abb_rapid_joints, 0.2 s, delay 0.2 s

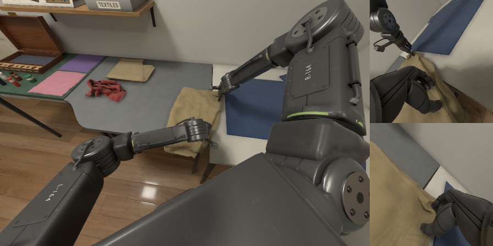R joints -57 134 5 95 49 -29 116, 531 -464 20, 0 0 -100, 80 -60 0, 22, tips 13 15 104, 13 64 105, 5 37 63, -8 34 55, -18 33 50. L joints 63 -9 -94 93 34 -67 52, 341 -245 15, 0 0 -100, -55 83 0, 34, tips 12 -16 104, 18 -63 105, 3 -62 105, -10 -63 102, -23 -65 92. Torso joints 615. Base. Head -26 54. Camera 118 -33 535, 52 -25 -81, -44 -90 0
T_ROB_R: MoveAbsJ [-56.8,133.7,5.4,94.8,48.7,-28.6,115.7], vmax, fine, tool0;
T_ROB_R: g_MoveTo 22.3;
T_ROB_R: Set_thumb [12.8,15.4,104.4];
T_ROB_R: Set_index [12.6,63.8,105.5];
T_ROB_R: Set_middle [5.2,36.7,62.8];
T_ROB_R: Set_ring [-8.2,34.2,55.2];
T_ROB_R: Set_little [-17.7,32.5,49.7];
T_ROB_L: MoveAbsJ [62.7,-8.9,-94.3,93.2,34.4,-66.8,51.9], vmax, fine, tool0;
T_ROB_L: g_MoveTo 33.9;
T_ROB_L: Set_thumb [12.4,-16.0,104.3];
T_ROB_L: Set_index [17.6,-62.8,105.2];
T_ROB_L: Set_middle [3.1,-62.3,104.7];
T_ROB_L: Set_ring [-10.5,-63.3,102.2];
T_ROB_L: Set_little [-22.8,-64.9,91.7];
Set_torso [615.2];
Set_base [0.0,0.0,0.0];
Set_head [-25.9,54.4];

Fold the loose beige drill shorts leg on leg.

T_ROB_R: MoveAbsJ [-55.8,133.9,4.9,95.1,49.6,-28.5,115.0], vmax, fine, tool0;
T_ROB_R: g_MoveTo 22.6;
T_ROB_R: Set_thumb [12.8,15.5,104.4];
T_ROB_R: Set_index [12.2,64.0,105.5];
T_ROB_R: Set_middle [5.2,36.8,62.9];
T_ROB_R: Set_ring [-8.3,34.3,55.2];
T_ROB_R: Set_little [-17.6,32.5,49.6];
T_ROB_L: MoveAbsJ [62.8,-9.1,-94.1,93.2,34.8,-67.3,51.8], vmax, fine, tool0;
T_ROB_L: g_MoveTo 34.2;
T_ROB_L: Set_thumb [13.1,-15.7,104.4];
T_ROB_L: Set_index [17.6,-62.7,105.3];
T_ROB_L: Set_middle [3.2,-62.3,105.1];
T_ROB_L: Set_ring [-10.5,-63.2,102.2];
T_ROB_L: Set_little [-22.7,-64.8,91.7];
